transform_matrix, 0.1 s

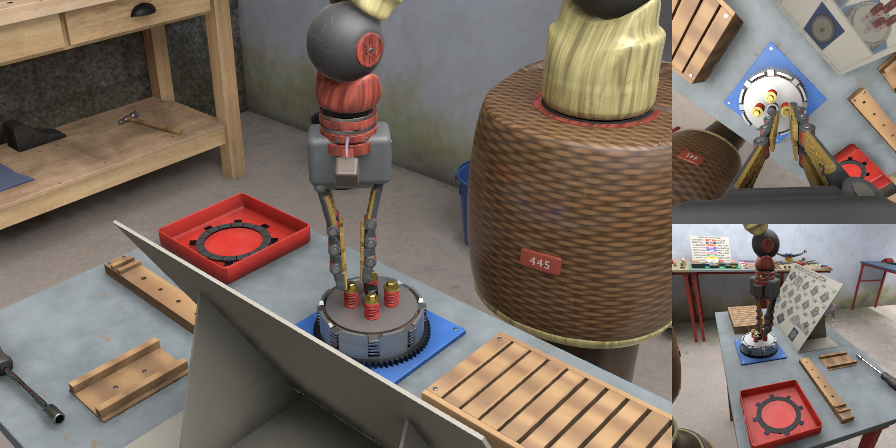R 482 -134 104, 0 0 -100, 57 -82 0, 16. Camera 1154 331 620, -71 -51 -49, -57 82 -3
matrix: 0.818 0.575 -0.003 0.482 0.575 -0.818 0.004 -0.134 0.000 -0.005 -1.000 0.104; gripper: 0.016

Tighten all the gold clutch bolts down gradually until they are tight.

matrix: 0.441 0.898 -0.006 0.468 0.898 -0.441 0.001 -0.132 -0.002 -0.005 -1.000 0.103
